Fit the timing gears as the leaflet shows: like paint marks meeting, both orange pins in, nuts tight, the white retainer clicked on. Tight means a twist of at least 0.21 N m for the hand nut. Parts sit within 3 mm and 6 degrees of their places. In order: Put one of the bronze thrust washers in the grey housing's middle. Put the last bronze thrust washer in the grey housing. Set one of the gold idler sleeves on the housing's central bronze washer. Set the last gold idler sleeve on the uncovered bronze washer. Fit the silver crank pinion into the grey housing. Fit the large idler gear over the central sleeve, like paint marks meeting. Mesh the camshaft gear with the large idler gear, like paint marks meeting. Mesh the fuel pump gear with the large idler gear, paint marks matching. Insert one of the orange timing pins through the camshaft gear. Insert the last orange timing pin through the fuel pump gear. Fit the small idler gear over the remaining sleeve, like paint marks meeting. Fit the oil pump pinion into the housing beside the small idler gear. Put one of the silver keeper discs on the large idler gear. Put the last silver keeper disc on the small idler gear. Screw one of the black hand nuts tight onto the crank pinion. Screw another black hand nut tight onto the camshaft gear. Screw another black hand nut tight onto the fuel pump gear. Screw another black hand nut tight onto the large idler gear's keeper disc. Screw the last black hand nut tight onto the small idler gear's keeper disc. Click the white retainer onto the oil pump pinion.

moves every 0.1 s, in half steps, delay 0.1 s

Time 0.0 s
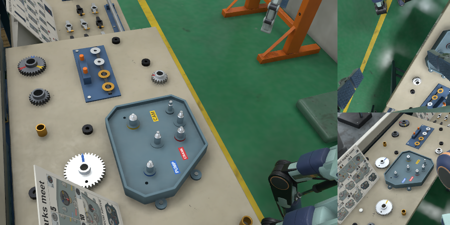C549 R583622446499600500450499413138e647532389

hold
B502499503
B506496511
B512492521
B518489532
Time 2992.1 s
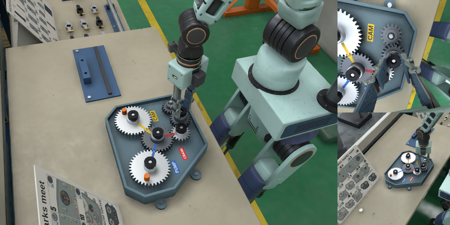C549 R524679410500600500572500570038e570535416

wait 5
R500500500500500500478
hold
hold
hold
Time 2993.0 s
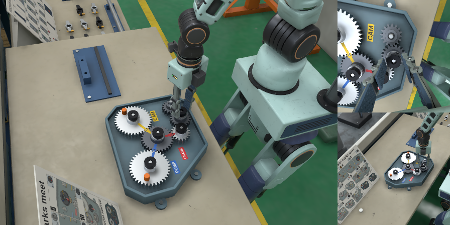C549 R524679410500600500572500570034e570535416

hold
hold
hold
hold
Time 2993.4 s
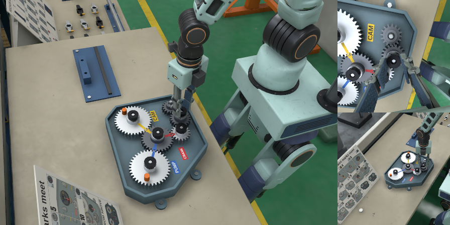C549 R524679410500600500572500570031e570535416

hold
hold
hold
R500500500500500500514
R500500500500500500509
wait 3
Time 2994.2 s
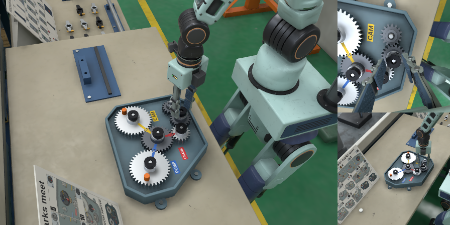C549 R524679410500600500572500570040e570535416

hold
hold
hold
R500500500500500500478
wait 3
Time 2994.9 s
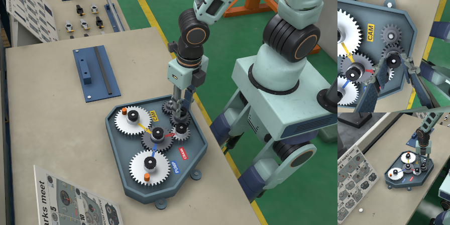C549 R524679410500600500572500570032e570535416

hold
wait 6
R500500500500500500514
R500500500500500500509
hold
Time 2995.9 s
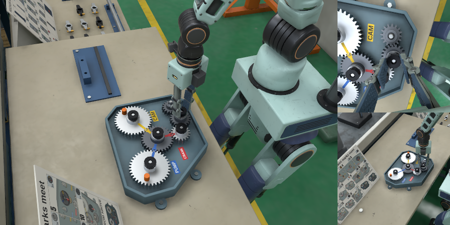C549 R524679410500600500572500570031e570535416

hold
hold
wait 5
R500500500500500500478
hold
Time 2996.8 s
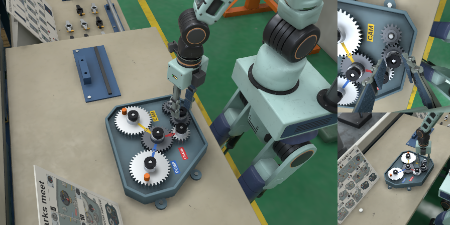C549 R524679410500600500572500570041e570535416

hold
hold
hold
hold
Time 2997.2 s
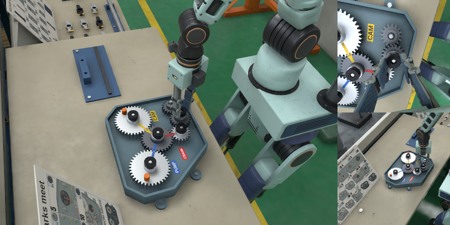C549 R524679410500600500572500570032e570535416

hold
hold
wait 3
R500500500500500500514
R500500500500500500509
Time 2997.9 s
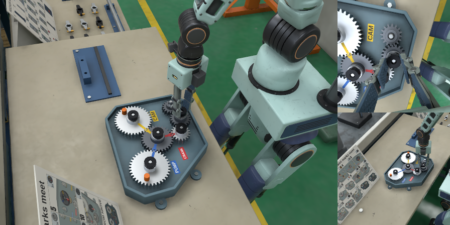C549 R524679410500600500572500570031e570535416

hold
hold
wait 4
R500500500500500500478
hold
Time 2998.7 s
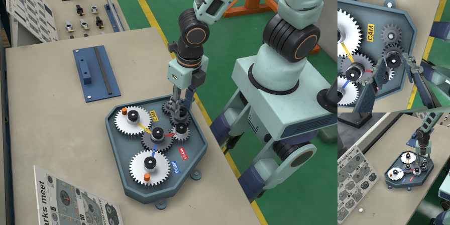C549 R524679410500600500572500570040e570535416

hold
hold
hold
hold
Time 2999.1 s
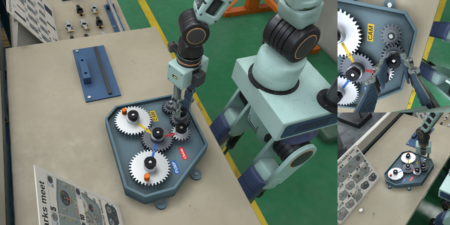C549 R524679410500600500572500570031e570535416

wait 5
R500500500500500500514
R500500500500500500509
hold
hold
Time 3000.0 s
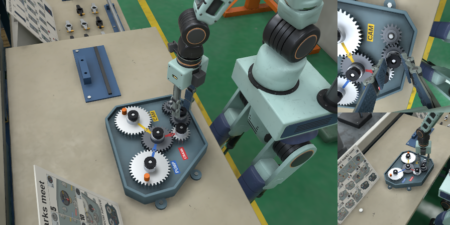C549 R524679410500600500572500570041e570535416

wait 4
R500500500500500500478
hold
hold
hold
